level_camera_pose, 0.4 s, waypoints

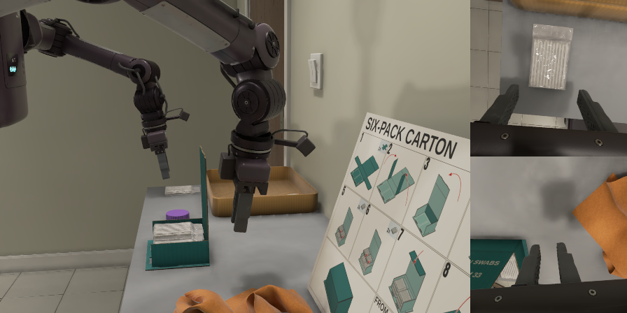R 3 263 796, -16 98 14, 14 17 -98, 21. L -203 308 1384, 17 98 3, 14 0 -99, 76. Base. Camera 373, 0 19 98, 100 2 0
R501566449484598514514517402021 L449577596517598503514500401076 B500500500

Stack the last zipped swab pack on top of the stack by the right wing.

R501566449484598515514517402021 L449589596517598502512500401076
